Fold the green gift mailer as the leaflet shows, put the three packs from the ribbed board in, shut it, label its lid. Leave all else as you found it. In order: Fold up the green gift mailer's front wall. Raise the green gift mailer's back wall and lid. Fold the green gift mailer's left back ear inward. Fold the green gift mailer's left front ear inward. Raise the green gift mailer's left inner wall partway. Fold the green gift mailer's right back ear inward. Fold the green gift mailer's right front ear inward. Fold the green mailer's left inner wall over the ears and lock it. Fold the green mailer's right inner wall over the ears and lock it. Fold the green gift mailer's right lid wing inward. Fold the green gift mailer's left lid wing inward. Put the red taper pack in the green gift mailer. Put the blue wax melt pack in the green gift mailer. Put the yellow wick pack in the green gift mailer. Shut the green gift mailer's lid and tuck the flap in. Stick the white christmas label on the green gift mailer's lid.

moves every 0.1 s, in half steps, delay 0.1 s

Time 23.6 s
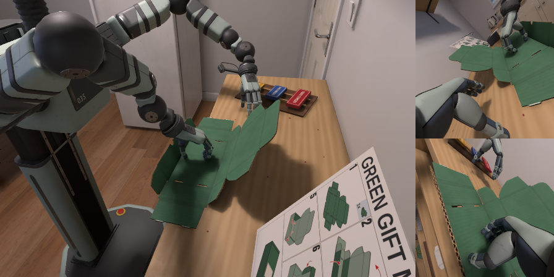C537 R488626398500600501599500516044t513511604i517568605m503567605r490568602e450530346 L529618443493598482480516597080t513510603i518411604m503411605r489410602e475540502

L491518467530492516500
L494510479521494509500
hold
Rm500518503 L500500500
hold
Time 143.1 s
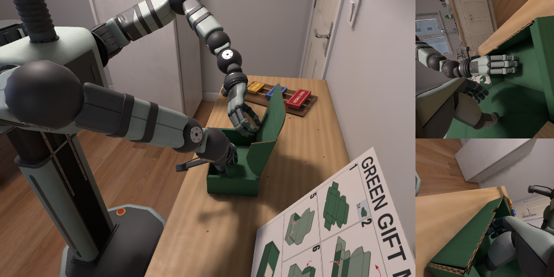C537 R510626379525597500510498599065t509501604i517578605m503578605r489579602e446541329 L527601393564565459554500584040t511485604i518432605m503432605r489432602e479539487

L504502501t500505500
Lt500505500
L503502499t501504500
Lt501504500
Lt501504500
L489502502
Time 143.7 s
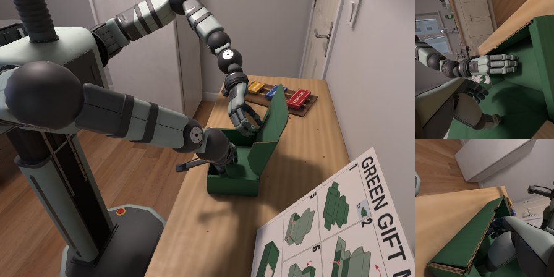C537 R510626379525597500510497599065t509501604i517578605m503578605r489579602e446541328 L528601393564564459554500584044t512489604i518432605m503432605r489432602e479539487

L468500508e494496520
L453496517e489494534
L450492524e483488539
L449492536t500499500
L452490547t500498500
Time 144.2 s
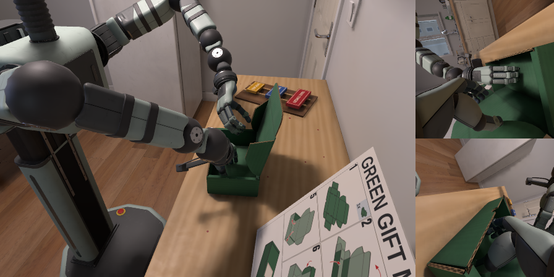C537 R510626379524597500510497599065t509501604i517578605m503578605r489579602e446541328 L518600397564564459554500584047t513492605i518432605m503432605r489432602e476536496

R496512495t504500501i500500501 L467492553499494504500t500502500i500495500m500495500r500495500
R496490495t504499501i500501500m500501500r500501500 L490496551498480513500t500506500i500492500m500492500r500492500
R495460497 L507500548497470519500t500508500i500490500m500490500r500490500
R490430501e477466492 L508496546496468521500
R484416502e472460491 L507494548496468521500m500497500
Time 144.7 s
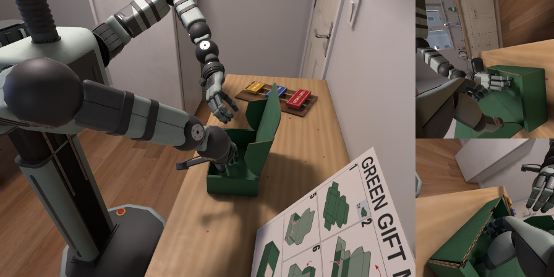C537 R510621378523597500511498599066t512500605i517579605m503579605r489579602e443536327 L514599411563570467540506591061t513497605i518424606m503424605r489423602e469535508

R482414502e472458496 L505496549496470521500r500499500
R475428488500506500500t500503500i500496500m500496500r500496500e461462486 L511498548496468521500
R458454462502518504500t500504500i500494500m500495500r500494500e447474464 L513500549496468521500
R444474443503528507500t500504500m500495500e432484450 L512498547496468521500
R438478434503532507500t500504500i500494500m500495500r500494500 L512496544496468521500
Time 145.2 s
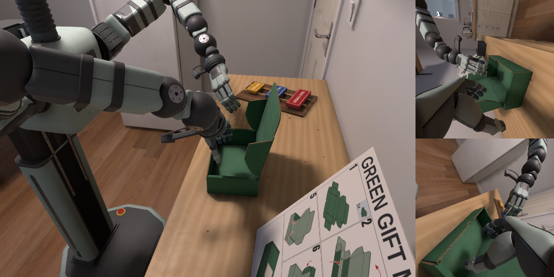C537 R502604374522598499519497598060t513502605i517575605m503575605r489575602e429527320 L517599424556581481510516598065t513499605i518422605m503422605r489421602e464535516

R437478436504532505500t500504500i500494500m500495500r500495500 L515498542496468521500
R439478437504532505500t500504500i500494500m500495500r500495500 L522498539496468521500
R440480438504532508500t500504500i500495500m500495500r500495500 L528498533497468522500
R440478438504532508500t500504500i500495500m500495500r500495500 L535498526497468522500
R439478437503532507500t500504500i500495500m500495500r500495500 L541498518497468519500
